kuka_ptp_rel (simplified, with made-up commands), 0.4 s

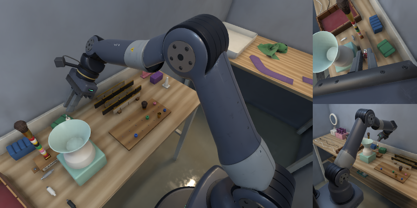R joints 5 50 59 -136 -69 -96, 665 92 196, 17 63 -76, 97 -26 0, 14. Torso joints 512. Base. Camera 225 267 659, 33 -59 -73, -82 -56 8

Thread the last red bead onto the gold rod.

PTP_REL {A1 -1.66, A2 0.36, A3 -0.14, A4 0.16, A5 1.24, A6 1.05}
GRIP(9.2)
